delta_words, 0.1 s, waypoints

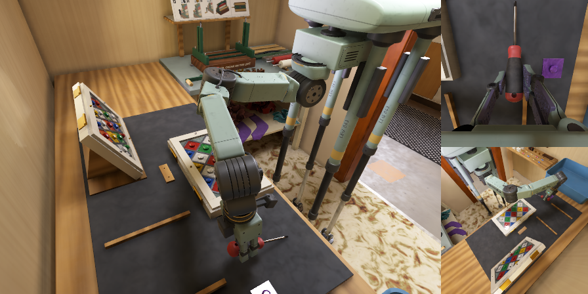R 69 543 321, 13 99 7, 46 0 -89, 32. Base. Camera 622, 2 61 79, 100 -3 0

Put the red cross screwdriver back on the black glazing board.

R left 5 down 13 near 2 tipnear 2 tipleft 4 close 4 B501500500
